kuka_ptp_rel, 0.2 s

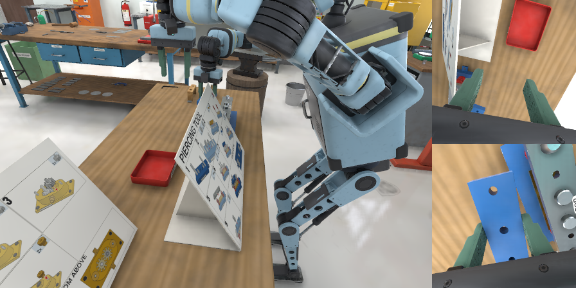R joints 115 23 -89 93 -90 91 -9, 508 -75 969, 1 0 -100, -98 19 -1, 48. L joints 147 31 -110 75 -62 96 -49, 560 220 1160, -1 0 -100, 100 1 -1, 57. Torso joints 432. Base. Camera 372 885 1380, 7 -83 -56, -99 -12 5

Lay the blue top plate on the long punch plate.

R: PTP_REL {A1 0.14, A2 -1.02, A3 0.88, A4 2.79, A5 0.35, A6 0.94, A7 -4.63}
R: GRIP(37.9)
L: PTP_REL {A1 -0.44, A2 -0.05, A3 -0.14, A4 0.02, A5 -0.07, A6 -0.27, A7 -0.01}
SET_torso({t1 2.1})
